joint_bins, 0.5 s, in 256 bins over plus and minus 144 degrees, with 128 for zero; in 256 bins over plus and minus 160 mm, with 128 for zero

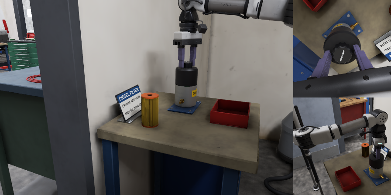R joints -12 96 -86 60 -87 97 -162, 722 441 180, 0 0 -100, -81 58 0, 50. Torso joints 657. Base. Camera -194 339 324, 92 27 -30, 28 -96 -1

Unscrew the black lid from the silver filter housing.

128 128 128 128 128 128 185 117 127 128 128 128
